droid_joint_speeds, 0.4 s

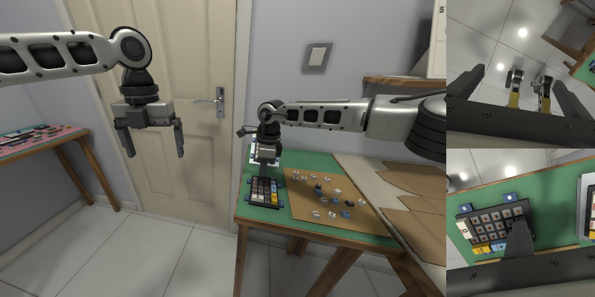R joints 107 23 -112 72 -70 81 -32, 537 -135 37, 0 0 -100, 97 -24 0, 0. L joints 121 37 -101 92 115 -97 54, 447 164 172, 0 0 -100, 0 -100 0, 110. Torso joints 261. Base. Camera 131 0 355, 88 0 -48, 0 -100 0

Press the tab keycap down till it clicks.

[-0.07, -0.01, -0.02, -0.01, -0.03, -0.06, 0.00, 1.00, -0.01, -0.01, 0.00, -0.01, 0.00, 0.00, -0.01, 0.00, 0.000, 0.000, 0.000, 0.000]
